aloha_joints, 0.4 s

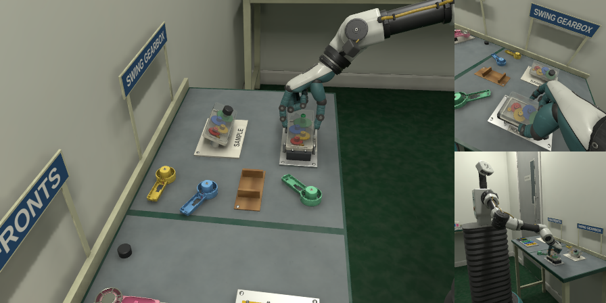R joints -16 67 91 95 -37 -9, 392 -481 63, 1 37 -93, 100 0 1, 36, tips 15 12 124, 15 81 125, 6 45 63, -11 43 56, -22 42 51. Torso joints 385. Base. Camera 406 337 585, 15 -79 -60, -99 -16 -5
[-0.277, 1.173, 1.590, 1.656, -0.650, -0.155, 0.38, 0.015, 0.012, 0.124, 0.015, 0.081, 0.125, 0.006, 0.045, 0.063, -0.011, 0.043, 0.056, -0.022, 0.042, 0.051, 0.385, 0.000, 0.000, 0.000]

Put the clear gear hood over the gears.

[-0.257, 1.139, 1.574, 1.628, -0.670, -0.164, 0.22, 0.016, 0.027, 0.122, 0.016, 0.066, 0.123, 0.007, 0.045, 0.063, -0.011, 0.043, 0.056, -0.022, 0.042, 0.051, 0.385, 0.000, 0.000, 0.000]
